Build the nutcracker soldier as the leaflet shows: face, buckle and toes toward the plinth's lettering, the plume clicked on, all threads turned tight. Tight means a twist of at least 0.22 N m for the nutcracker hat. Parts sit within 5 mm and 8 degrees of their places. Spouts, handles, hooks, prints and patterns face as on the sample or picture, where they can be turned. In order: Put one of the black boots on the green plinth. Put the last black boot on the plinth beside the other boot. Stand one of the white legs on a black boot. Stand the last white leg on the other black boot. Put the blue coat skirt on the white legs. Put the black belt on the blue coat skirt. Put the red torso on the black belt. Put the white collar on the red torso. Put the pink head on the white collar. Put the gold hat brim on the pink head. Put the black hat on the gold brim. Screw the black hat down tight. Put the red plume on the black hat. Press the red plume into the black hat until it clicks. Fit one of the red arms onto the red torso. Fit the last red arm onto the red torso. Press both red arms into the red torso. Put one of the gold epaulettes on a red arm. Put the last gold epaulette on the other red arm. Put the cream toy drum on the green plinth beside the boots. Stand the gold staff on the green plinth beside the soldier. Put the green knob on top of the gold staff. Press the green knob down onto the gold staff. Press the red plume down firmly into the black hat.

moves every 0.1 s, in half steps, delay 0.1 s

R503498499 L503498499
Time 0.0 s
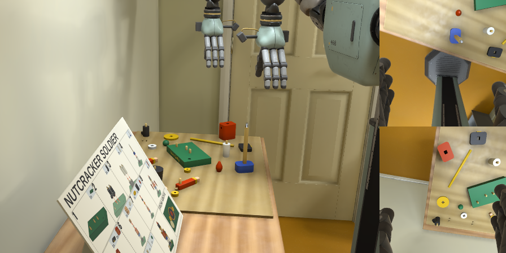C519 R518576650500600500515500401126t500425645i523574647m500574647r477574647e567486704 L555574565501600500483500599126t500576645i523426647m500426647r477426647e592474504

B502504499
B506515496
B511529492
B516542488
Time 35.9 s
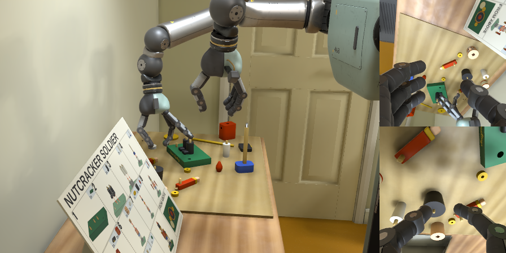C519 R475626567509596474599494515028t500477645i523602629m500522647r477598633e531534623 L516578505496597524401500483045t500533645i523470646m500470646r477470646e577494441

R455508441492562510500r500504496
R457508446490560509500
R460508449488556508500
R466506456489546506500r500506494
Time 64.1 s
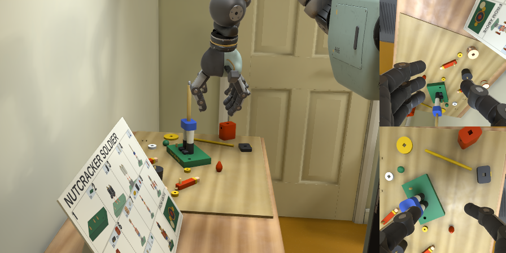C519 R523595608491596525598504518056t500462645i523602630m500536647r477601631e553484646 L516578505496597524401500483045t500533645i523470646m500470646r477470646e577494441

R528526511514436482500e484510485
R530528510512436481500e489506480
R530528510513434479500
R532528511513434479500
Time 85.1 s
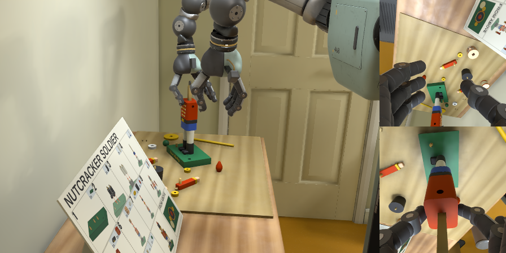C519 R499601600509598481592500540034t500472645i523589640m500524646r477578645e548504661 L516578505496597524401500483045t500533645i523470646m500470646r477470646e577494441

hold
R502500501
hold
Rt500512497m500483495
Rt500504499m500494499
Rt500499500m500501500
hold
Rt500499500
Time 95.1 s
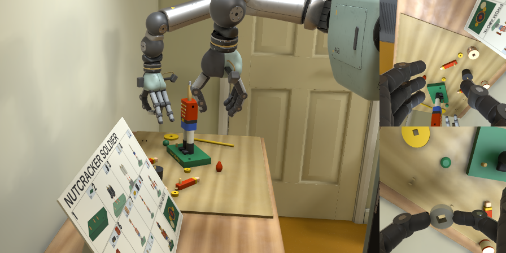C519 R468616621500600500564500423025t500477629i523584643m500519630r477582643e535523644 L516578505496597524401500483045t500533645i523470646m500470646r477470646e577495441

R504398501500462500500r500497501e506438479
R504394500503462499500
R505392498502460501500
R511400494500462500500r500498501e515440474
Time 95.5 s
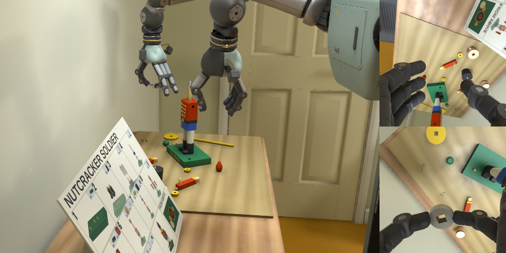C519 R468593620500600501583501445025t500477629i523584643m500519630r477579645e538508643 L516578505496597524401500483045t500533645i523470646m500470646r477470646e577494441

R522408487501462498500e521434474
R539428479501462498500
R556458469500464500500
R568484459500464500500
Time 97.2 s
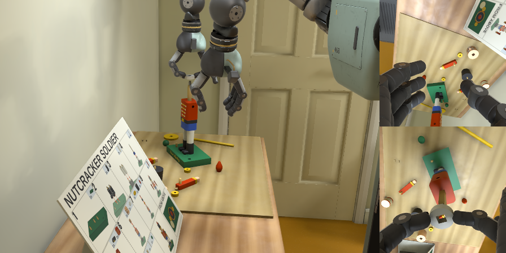C519 R500582599499600501599500515025t500477629i523584643m500519630r477577645e550490651 L516578505496597524401500483045t500533645i523470646m500470646r477470646e577494441

R504502500499500504500
R504504500498500506500
R504506501
R502512501
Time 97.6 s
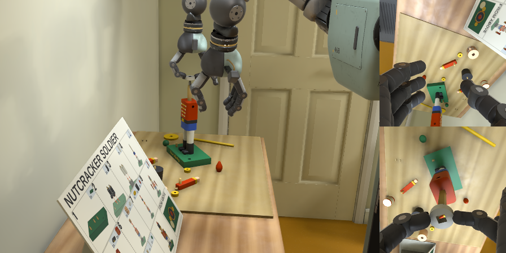C519 R500583599497600500599503515025t500477629i523584643m500519630r477577645e551491653 L516578505496597524401500483045t500533645i523470646m500470646r477470646e577494441

R502518501
R503520499
R502520501
R504526501
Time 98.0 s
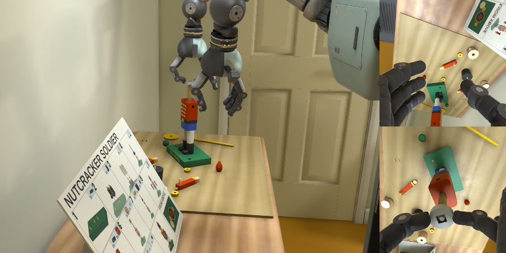C519 R500587599497600500599503515025t500477629i523584643m500519630r477577645e550493653 L516578505496597524401500483045t500533645i523470646m500470646r477470646e577494441

R504534501
R502540501
R502544501
R502534501
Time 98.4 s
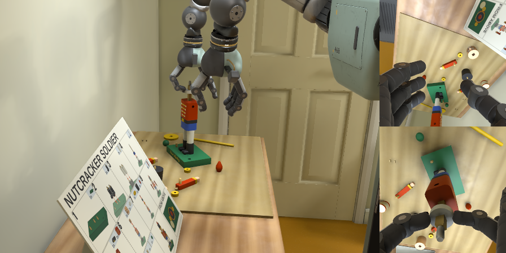C519 R500595599497600500599503515025t500477629i523584643m500519630r477577645e548496653 L516578505496597524401500483045t500533645i523470646m500470646r477470646e577494441

R504524501
R502514501
R502508501
R502504501
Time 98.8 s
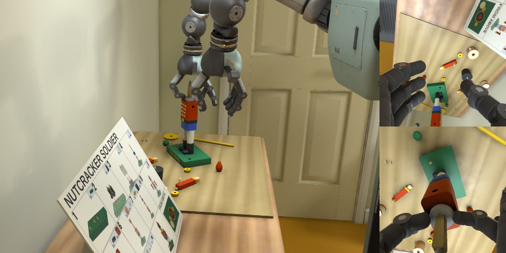C519 R500600599497600500599503515025t500477629i523584643m500519630r477577645e546500653 L516578505496597524401500483045t500533645i523470646m500470646r477470646e577494441

hold
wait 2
R504498501t500503499i500504498m500495498
Rt500501500i500501499m500498500
Rt500499500i500499500m500501500
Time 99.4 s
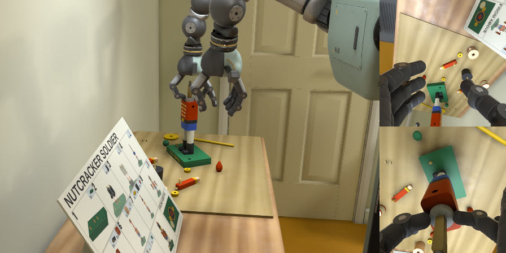C519 R500601600497600500599503515025t500477629i523585643m500519630r477577645e546500653 L516578505496597524401500483045t500533645i523470646m500470646r477470646e577494441

Ri500499501
Rt500499500i500497502m500501500
Rt500499500m500501500
Rt500497500i500503499m500504500r500505498
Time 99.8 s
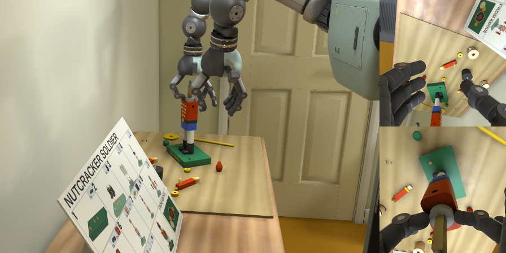C519 R500601600497600500599503515028t500475629i523584643m500521630r477577645e546500654 L516578505496597524401500483045t500533645i523470646m500470646r477470646e577494441

Rt500493500i500510494m500508500r500511494
R502498501i500512492m500506500r500515491
Rt500497500i500514489r500514492
Rr500515490
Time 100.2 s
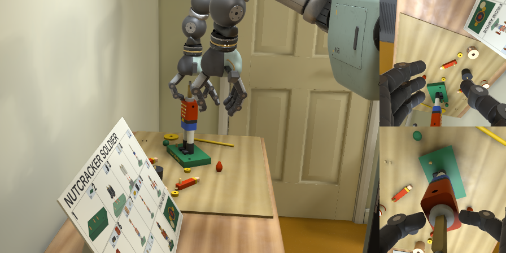C519 R500601600497600500599503515039t500470629i523590639m500527631r477588640e546500654 L516578505496597524401500483045t500533645i523470646m500470646r477470646e577494441

Rt500501500i500506495r500511492
Ri500505496
Ri500504497r500504497
Ri500505496
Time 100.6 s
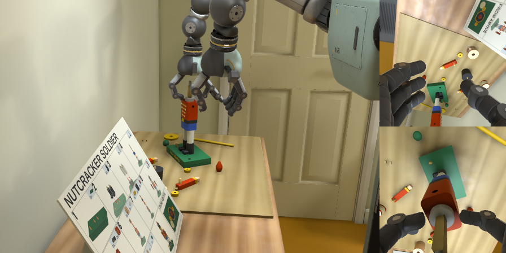C519 R500601600497600500599503515039t500470629i523596635m500527631r477601631e546500654 L516578505496597524401500483045t500533645i523470646m500470646r477470646e577494441

R503494499
R500488494t500499500i500504496m500502500r500502498
R496486479497500501500t500495501i500504496m500505501e495492481
R490488461494500500500t500492506m500509506e489494470
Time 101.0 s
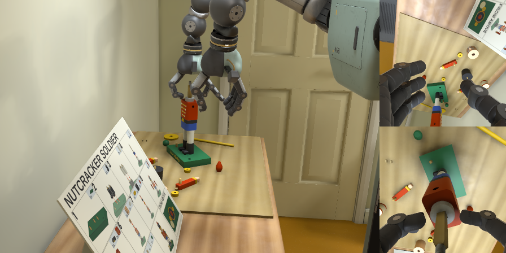C519 R499599598496600500599504515040t500470629i523599632m500528631r477601631e546499653 L516578505496597524401500483045t500533645i523470646m500470646r477470646e577494441

R483496441493500497500i500503498
R476506426491500496500
R474516414489502496500i500504496
R474524410486502497500
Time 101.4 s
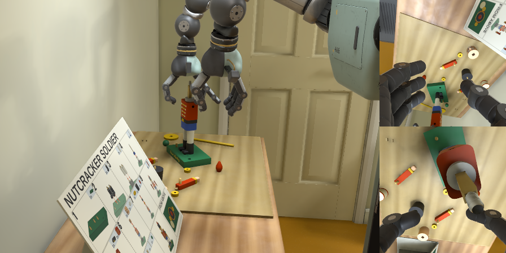C519 R495600584499600494599502514056t500463634i523600631m500536636r477601631e542500645 L516578505496597524401500483045t500533645i523470646m500470646r477470646e577494441

R472528409486502497500i500502498
R473528407484502496500
R472528409484500496500
R472530409486500497500t500499500
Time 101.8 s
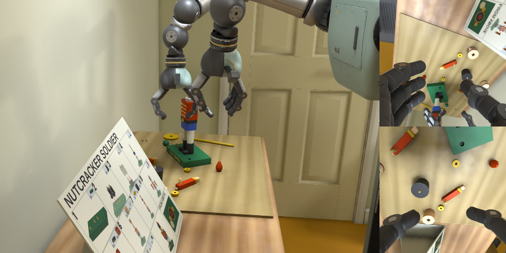C519 R488606564502599483599500513057t500463635i523603629m500537636r477601631e536508631 L516578505496597524401500483045t500533645i523470646m500470646r477470646e577494441

R473530412486502497500
R474532414486502497500
R477538417486502497500
R482546422486502497500
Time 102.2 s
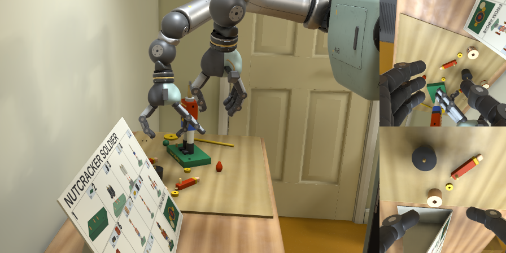C519 R482613544506596474599497512057t500462635i523603629m500537636r477601631e532518615 L516578505496597524401500483045t500533645i523470646m500470646r477470646e577494441

R488558428484502496500
R495566438484502496500
R502570453488500497500
R506568464490500498500
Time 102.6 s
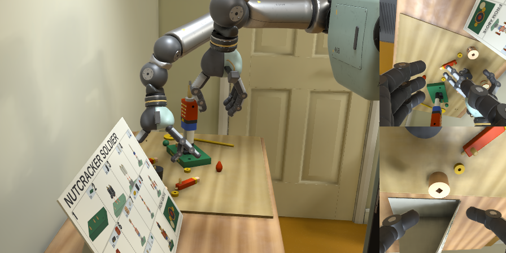C519 R480627528509593464599494511057t500462635i523603629m500537637r477601631e532532600 L516578505496597524401500483045t500533645i523470646m500470646r477470646e577494441

R508554475492502499500
R506538485
R505522493498500499500
R506512496
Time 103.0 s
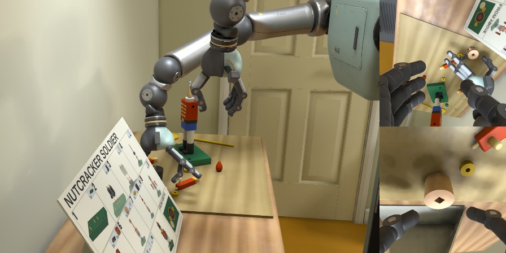C519 R481638523510591460599493511057t500462635i523603629m500537637r477601631e534542593 L516578505496597524401500483045t500533645i523470646m500470646r477470646e577494441

R504504500
hold
hold
hold
hold
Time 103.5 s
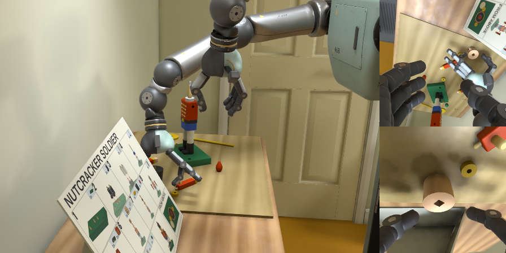C519 R481639522511591460599493511057t500462635i523603629m500537637r477601631e535544591 L516578505496597524401500483045t500533645i523470646m500470646r477470646e577494441

R504498506
hold
hold
hold
R502504505499502502500
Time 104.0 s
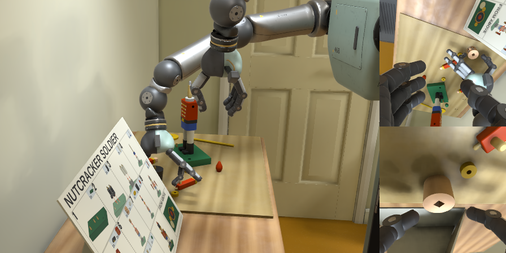C519 R481639522511591460599493511057t500462635i523603629m500537637r477601631e535544592 L516578505496597524401500483045t500533645i523470646m500470646r477470646e577494441

R500514506499504502500t500502497m500498497r500502498
R500524504t500504497m500498500
R503528503500502500500t500504499i500497502m500494499r500500499
R505526504t500502497i500500501m500498497r500502498
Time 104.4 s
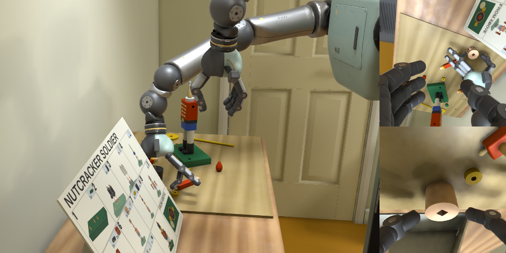C519 R480643523510591460599494510054t500464633i523603629m500535635r477600631e535546591 L516578505496597524401500483045t500533645i523470646m500470646r477470646e577494441

R503516503t500504496m500495495
R504506501t500507496i500502499m500493496
Rt500509498m500491498
R505498504t500508499m500494499
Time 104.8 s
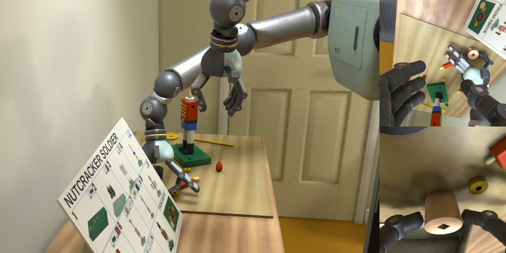C519 R480646523509591460599494509042t500469629i523603629m500528631r477599632e537550589 L516578505496597524401500483045t500533645i523470646m500470646r477470646e577494441

Rt500495503m500498499
Rt500497502i500498502m500494497r500502499
Rt500501500i500495504m500489495r500498501
Rt500506498i500492506m500488495r500495504
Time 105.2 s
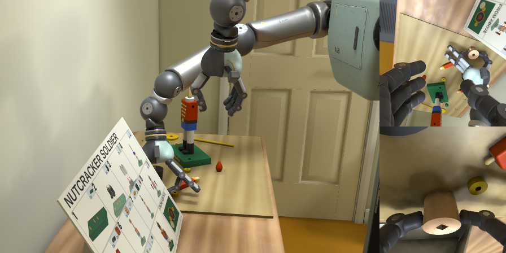C519 R480647523509591460599494509040t500468631i523602630m500525630r477600632e537550589 L516578505496597524401500483045t500533645i523470646m500470646r477470646e577494441

Ri500493506m500491497r500494505
Rt500508495i500494505m500491497r500494505
Ri500493505m500491498r500493505
hold
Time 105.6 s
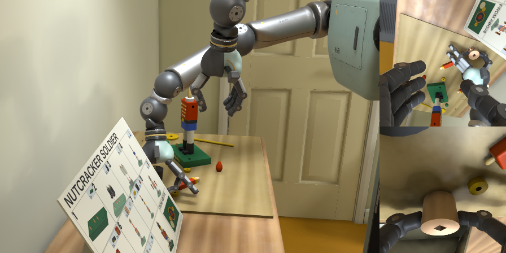C519 R480647523509591460599494509037t500469630i523595636m500523629r477594636e537550589 L516578505496597524401500483045t500533645i523470646m500470646r477470646e577494441

R504490506t500509496m500487497r500495503
R503480510500502500500i500495503m500487496r500495503
R501462520503510499500i500494504m500486495r500495503
R501444529505518498500i500494504r500495503
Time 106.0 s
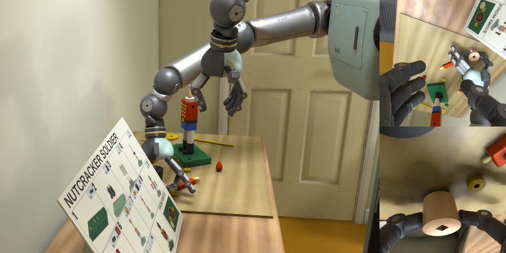C519 R480643524509591460600493506037t500470629i523587641m500524631r477587641e535546593 L516578505496597524401500483045t500533645i523470646m500470646r477470646e577494441

R500426539510530497500
R503420546513540494500i500499500r500497501e484438556
R508414555513550494500
R514418562513554494500r500498501
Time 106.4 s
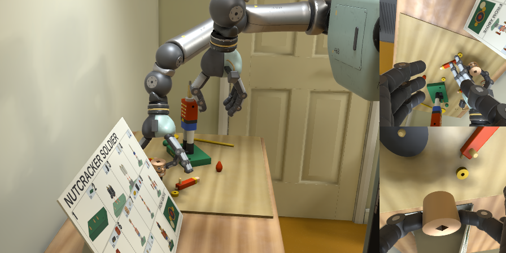C519 R479629532502594466598492482037t500470629i523583643m500524631r477583643e531536604 L516578505496597524401500483045t500533645i523470646m500470646r477470646e577495441

R518422568512556496500i500498501r500496502
R522432569512556498500
R524434574511556500500
R527436578509556499500
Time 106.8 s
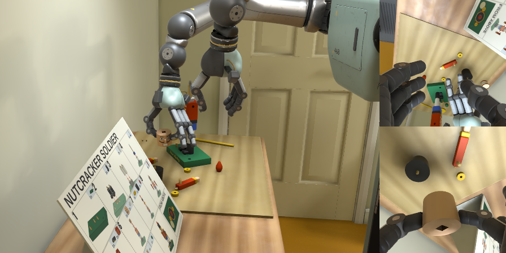C519 R482613547490597476581494442037t500470629i523582644m500524631r477579645e531526622 L516578505496597524401500483045t500533645i523470646m500470646r477470646e577495441

R527438578506558500500e514462562
R528440576505556504500e520444553
R527438578504558506500e525434549
R530438581501560507500e533426546
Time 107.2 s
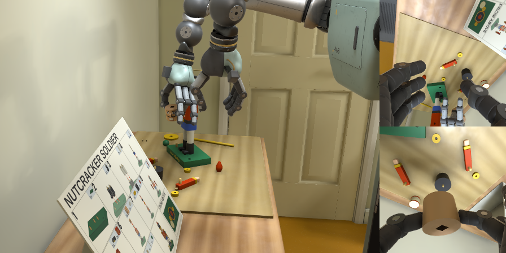C519 R488599564479597487550499413037t500470629i523581644m500524631r477579645e534516636 L516578505496597524401500483045t500533645i523470646m500470646r477470646e577494441

R529438578501558509500e539418537
R529438578501558509500e544422535
R529440578498558510500e547430534
R527442578495556513500e549436533
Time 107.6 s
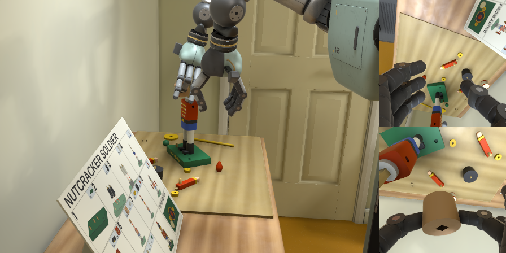C519 R493586581469595498509501400037t500470629i523581644m500524631r477579645e543499646 L516578505496597524401500483045t500533645i523470646m500470646r477470646e577494441

R525450572495552513500e546446529
R524464564496544511500e534468527
R517482548496532509500e521488522
R513496533497522507500e513490510
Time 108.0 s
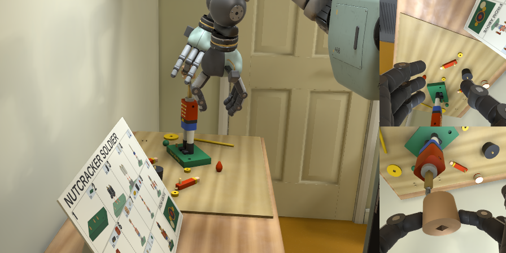C519 R498576596461592507473496404037t500470629i523581644m500524631r477579645e553488654 L516578505496597524401500483045t500533645i523470646m500470646r477470646e577494441

R508506518499512504500e507490499
R504508506e503490493
hold
R502500501
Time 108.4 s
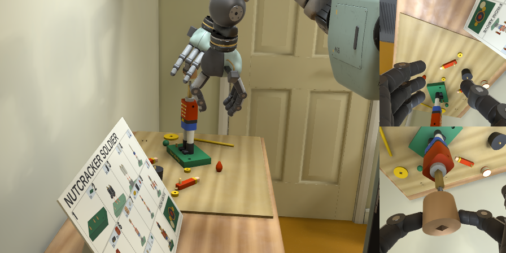C519 R499578600459591509466494406037t500470629i523581644m500524631r477579645e556486656 L516578505496597524401500483045t500533645i523470646m500470646r477470646e577494441

hold
hold
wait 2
R503500499
R501500496
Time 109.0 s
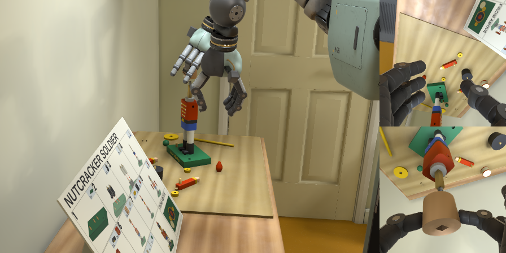C519 R498578600459591509466494406037t500470629i523581644m500524631r477579645e556486656 L516578505496597524401500483045t500533645i523470646m500470646r477470646e577494441

hold
R502498501
hold
hold
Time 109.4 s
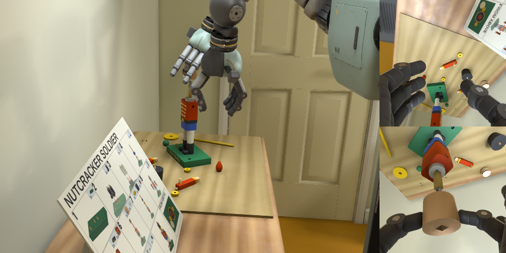C519 R498578599459591509466494406037t500470629i523581644m500524631r477579645e556486656 L516578505496597524401500483045t500533645i523470646m500470646r477470646e577494441

R504500500
R504502500497498501500
R503506499
R503508499497498501500
R503512499498500499500
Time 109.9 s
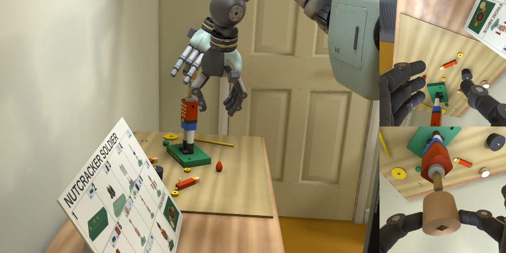C519 R498579599459591507467493406037t500470629i523581644m500524631r477579645e555487657 L516578505496597524401500483045t500533645i523470646m500470646r477470646e577494441

R504516501
R504518501
R502518501
R502522501
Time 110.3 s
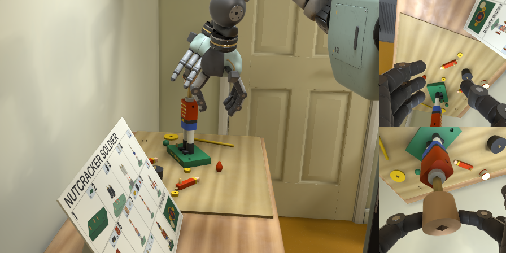C519 R499583599459591507467492406037t500470629i523581644m500524631r477579645e554489657 L516578505496597524401500483045t500533645i523470646m500470646r477470646e577494441

R502528501
R504532501
R502534501
R502530501
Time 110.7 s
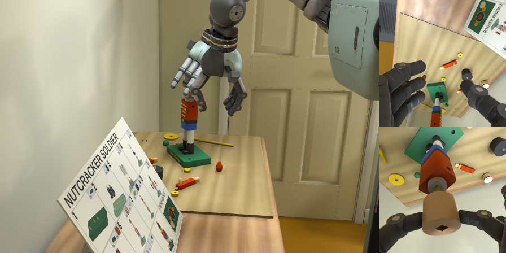C519 R498589599459591507467492406037t500470629i523581644m500524631r477579645e552492656 L516578505496597524401500483045t500533645i523470646m500470646r477470646e577494441

R502520501e493508495
R504512500e495502496
R503506499
R502502501
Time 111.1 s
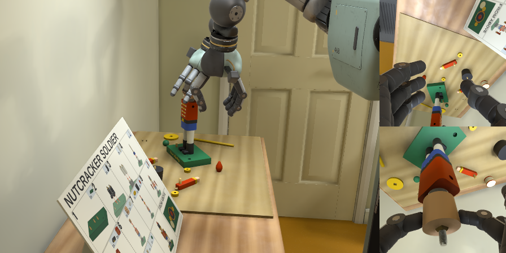C519 R498594599459591507467492406037t500470629i523581644m500524631r477579645e550494655 L516578505496597524401500483045t500533645i523470646m500470646r477470646e577494441

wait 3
Rt500506498i500499500m500490497r500499500
R504498501t500502499i500499500m500496499
Rt500499500i500501500m500500501r500501500
Ri500501500m500501500r500501500
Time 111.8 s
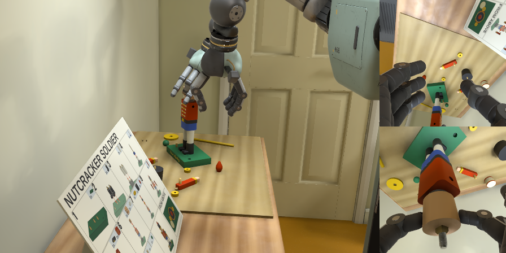C519 R499594599459591507467492406038t500469629i523580644m500524631r477577645e550494656 L516578505496597524401500483045t500533645i523470646m500470646r477470646e577494441

Rt500499500
Rt500499500m500501499
Rt500497500m500503499
R502498501t500493504i500507496m500509501r500508496
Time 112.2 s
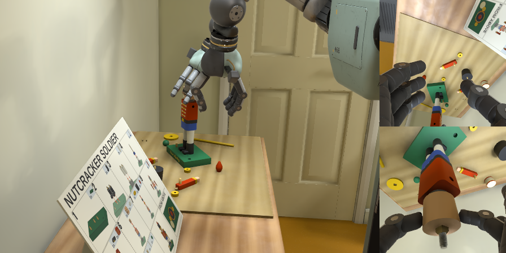C519 R499594599459591507467492406041t500468629i523581644m500526631r477579645e550494656 L516578505496597524401500483045t500533645i523470646m500470646r477470646e577494441

Rt500494504i500514491r500513492
Rt500498502i500515490m500505501r500517489
Ri500514490r500515489
Rt500502499i500510492r500512491
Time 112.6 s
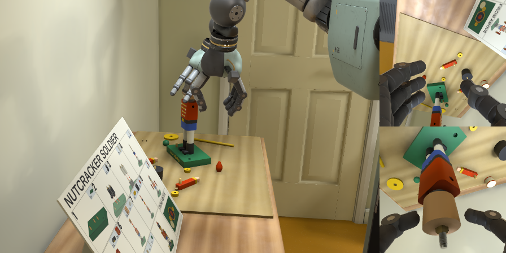C519 R499594599459591507467492406053t500463632i523594636m500534632r477592637e550494656 L516578505496597524401500483045t500533645i523470646m500470646r477470646e577494441

Rr500508494
R502492501i500503497
R503484503t500499502i500503497m500502503r500502498
R499476513498502499500t500495506m500505507
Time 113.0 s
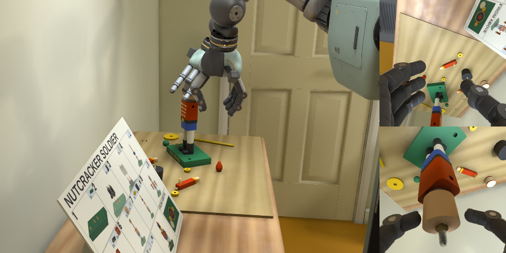C519 R498593599459591507467492406051t500465631i523599632m500534632r477602629e550494656 L516578505496597524401500483045t500533645i523470646m500470646r477470646e577494441

R494470526497506497500t500496506m500505507
R488476545494512493500m500503505
R481486563490516492500r500502498
R474506580491520490500e522522548
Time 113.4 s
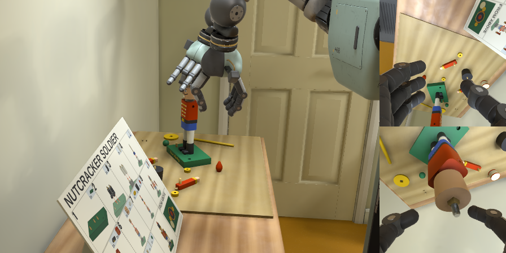C519 R496588606463593506461490408061t500460637i523599632m500539640r477599633e554493661 L516578505496597524401500483045t500533645i523470646m500470646r477470646e577494441

R472522590490522487500
R472530590490522487500r500502498e510550545
R473534588492522488500t500499500
R475542585492524488500r500505496
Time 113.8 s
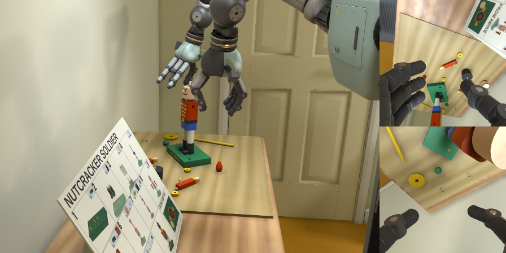C519 R490594625472596504446488417061t500460638i523599632m500539640r477597634e558500672 L516578505496597524401500483045t500533645i523470646m500470646r477470646e577494441

R474548580492524488500
R477558568494524489500e486550507
R483570553494524489500e475554497
R489582539494524487500r500502498
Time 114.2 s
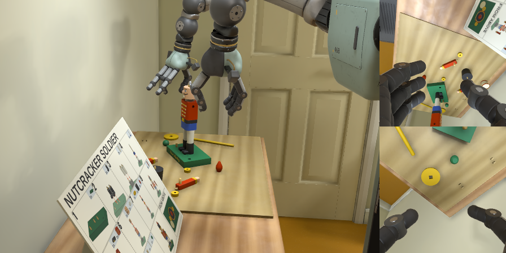C519 R485606641483598503430490429062t500460638i523599632m500539640r477601631e558510676 L516578505496597524401500483045t500533645i523470646m500470646r477470646e577494441

R493588523496524488500
R497596512496524488500
R499596504496524488500r500503498
R500588500496522490500
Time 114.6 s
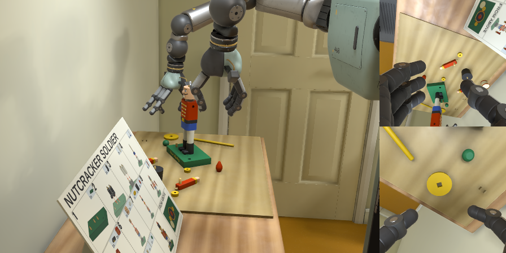C519 R483626646493600502418495443062t500459638i523599632m500539640r477600631e551521673 L516578505496597524401500483045t500533645i523470646m500470646r477470646e577494441

R501580498497518492500r500502498
R503564499499512493500
R503548499500508496500
R501528498
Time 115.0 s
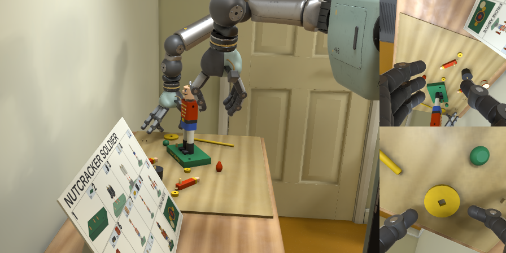C519 R483642646500600500412500453062t500459638i523599632m500539640r477603629e546532667 L516578505496597524401500483045t500533645i523470646m500470646r477470646e577494441

R503516499500502500500
hold
hold
hold
